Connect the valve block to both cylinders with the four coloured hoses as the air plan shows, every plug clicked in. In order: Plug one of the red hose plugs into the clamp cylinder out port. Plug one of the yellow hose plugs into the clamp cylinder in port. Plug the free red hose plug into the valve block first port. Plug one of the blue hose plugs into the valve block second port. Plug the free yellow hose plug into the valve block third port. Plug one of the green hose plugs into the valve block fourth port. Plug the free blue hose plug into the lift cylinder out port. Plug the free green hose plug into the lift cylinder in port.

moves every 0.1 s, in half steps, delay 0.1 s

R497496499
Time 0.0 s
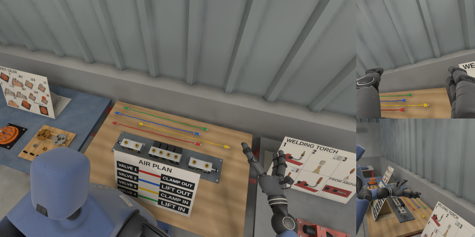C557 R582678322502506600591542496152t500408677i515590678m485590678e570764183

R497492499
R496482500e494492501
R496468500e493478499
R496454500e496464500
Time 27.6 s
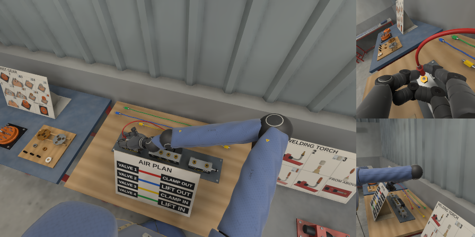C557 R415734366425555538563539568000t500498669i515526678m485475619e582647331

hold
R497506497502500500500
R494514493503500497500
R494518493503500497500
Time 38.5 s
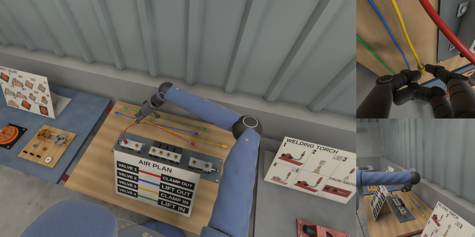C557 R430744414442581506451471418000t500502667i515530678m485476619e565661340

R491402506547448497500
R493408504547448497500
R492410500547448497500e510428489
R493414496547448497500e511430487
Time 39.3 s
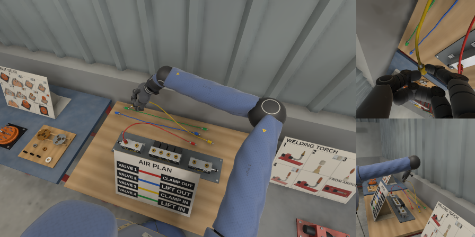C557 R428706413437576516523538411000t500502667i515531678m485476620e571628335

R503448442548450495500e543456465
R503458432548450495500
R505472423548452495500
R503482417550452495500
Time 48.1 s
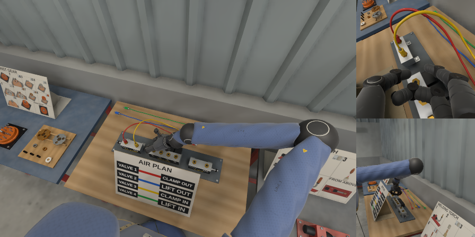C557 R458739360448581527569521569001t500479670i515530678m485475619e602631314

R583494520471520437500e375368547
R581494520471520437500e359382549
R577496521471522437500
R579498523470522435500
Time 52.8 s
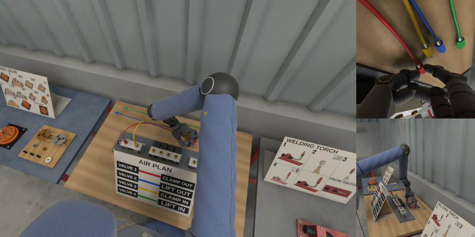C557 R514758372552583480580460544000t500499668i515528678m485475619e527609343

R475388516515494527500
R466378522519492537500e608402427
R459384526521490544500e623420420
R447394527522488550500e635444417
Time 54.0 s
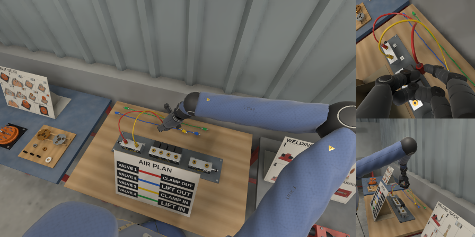C557 R472715373455586521576525561000t500500668i515528678m485476619e597597305

R439542414515488554500e601652456
R455558414510490545500e579642461
R467572428508494535500e559640470
R478572452505496523500e542618478
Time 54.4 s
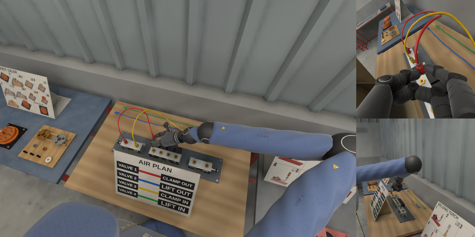C557 R460724356427564524559542569000t500500668i515528678m485476619e615625298

R488558476e522582489
R494538491e509544496
R495520497500500502500e505522497
R497508497
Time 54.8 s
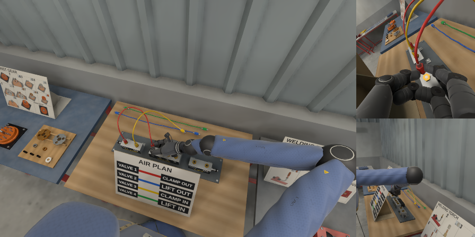C557 R458734352422558524555545570000t500500668i515528678m485476619e620641297

hold
hold
hold
hold
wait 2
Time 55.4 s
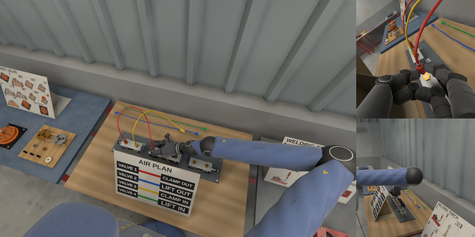C557 R458735352422558524555545570000t500500668i515528678m485476619e620643297

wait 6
R498508499506500499500
R497516497510500500500
R497522495513500501500
R497520497512500499500
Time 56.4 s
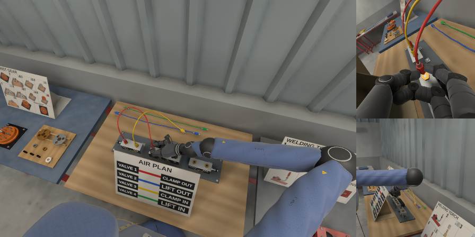C557 R458737352422557526555542572000t500500668i515528678m485476619e620645296

R497520497508500500500
R496516499
R498514500502500500500
R498512499
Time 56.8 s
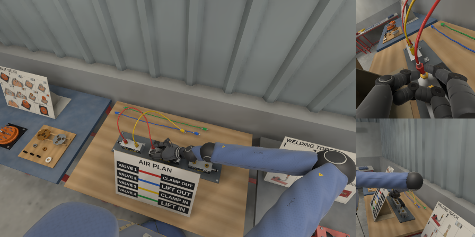C557 R458742351422555529555538574000t500500668i515528678m485476619e621651296

R498510499
R498508499
R498506499
hold
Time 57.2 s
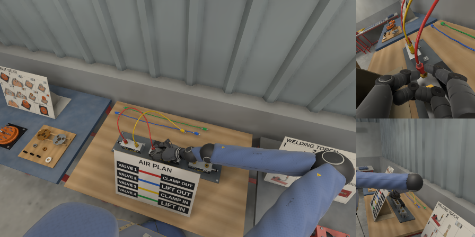C557 R458743351422555530555538575000t500500668i515528678m485476619e621653296

hold
hold
hold
hold
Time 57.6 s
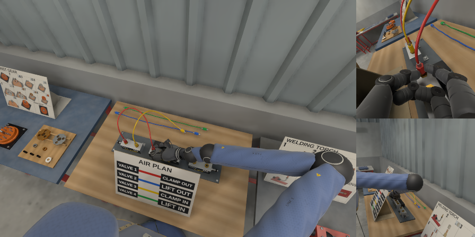C557 R458744352422555530555538575000t500500668i515528678m485476620e621653296

hold
hold
R498506499
R498512499
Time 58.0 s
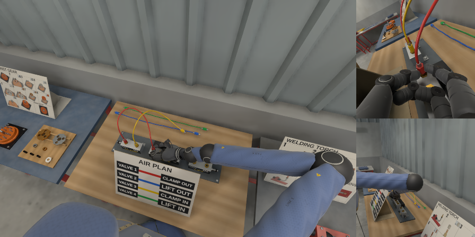C557 R458744352422555530555538575000t500500668i515528678m485476620e621653296

R498516499e500506502
R496518499
R496518499
R495520497
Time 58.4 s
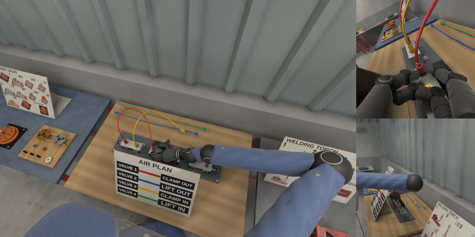C557 R458745352422554530555537575000t500499669i515527677m485476620e621653296

R495520497
R493516497
R495514497t500506495
Rt500507495
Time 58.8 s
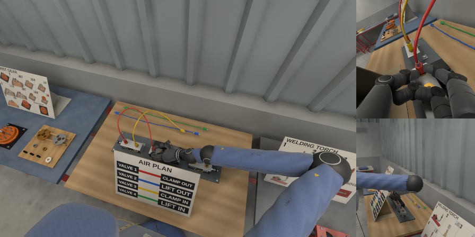C557 R458747352422554530555537575000t500499669i515526676m485476620e621655297

Rt500508494
Rt500512493
Rt500515492
R493504496t500518490
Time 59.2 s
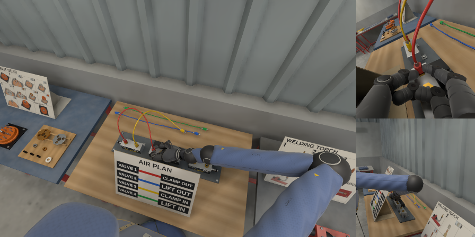C557 R458747352422554531555537575000t500496669i515524676m485475619e621655296

R495498495
R495496497
R496494499
hold
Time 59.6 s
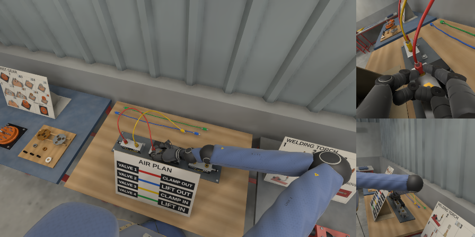C557 R458747352422555530555537575000t500498670i515525677m485475620e621654297

hold
hold
R495494497
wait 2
Rt500491505i500505500
Rt500483505i500509500
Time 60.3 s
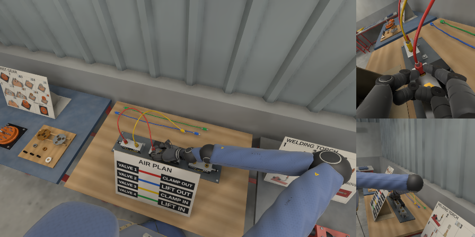C557 R458746352422555530555538574000t500498670i515525677m485476620e620654297

Rt500489500i500513500
Rt500489500i500511501
Rt500489500i500501501
Rt500490499i500495501
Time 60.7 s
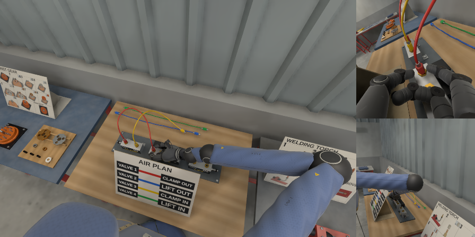C557 R458746352422555530555538575000t500486672i515536677m485475619e620654297

Rt500494498i500493500
Rt500499498
Rt500503497
Ri500499500
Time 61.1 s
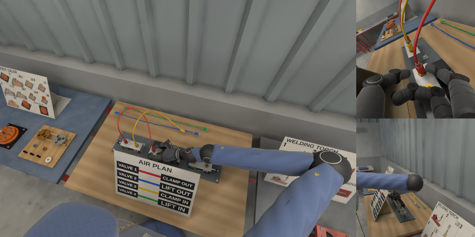C557 R458746352422555530555538575003t500477671i515531678m485475619e621654297

hold
hold
R518486498499500496500
R543474500497500488500
R565470514494502473500e518436473
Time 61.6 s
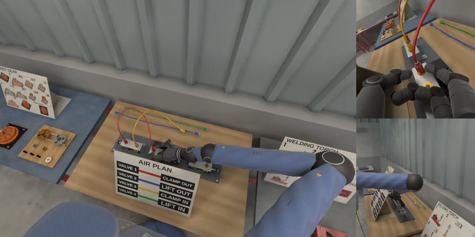C557 R461745352423557529556537574001t500480669i515531678m485475619e621652296

R576474527489502460500e500426492
R579478539484504448500e465392527
R572482545484504442500e429362558
R565488549484504438500
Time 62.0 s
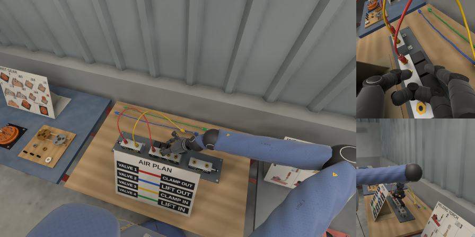C557 R478740358443578525566525571001t500480669i515531678m485475619e621636294

R560492548483504436500
R556492547483504436500
R551494544484504438500
R549496544486504442500e346416579
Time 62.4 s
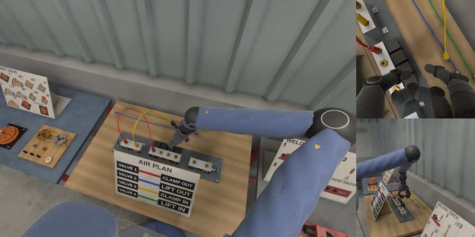C557 R492740368481597516574503567001t500480669i515531678m485475619e599610310

R549496544487504444500
R549498544487504444500
R549502544487504444500
R554506547487504444500
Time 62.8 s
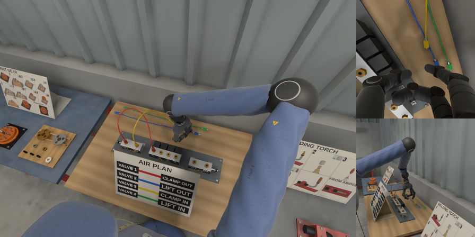C557 R504740377519598507573481566001t500480669i515531678m485475619e569596324

R557514550487504445500
R561524551488504449500
R554532545490502459500e376546549
R533534525496500476500e410526529
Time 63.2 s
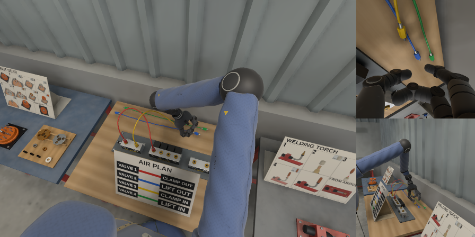C557 R517744387552585496565463567001t500480669i515531678m485475619e539599337

R512528509e444510513
R504516501e471506507
R500506500e491512506
R498502500e499510504
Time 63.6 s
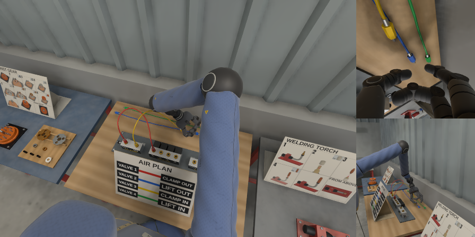C557 R521749390558582496562460567001t500480669i515531678m485475619e527601340

hold
hold
hold
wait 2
R498510499500502500500
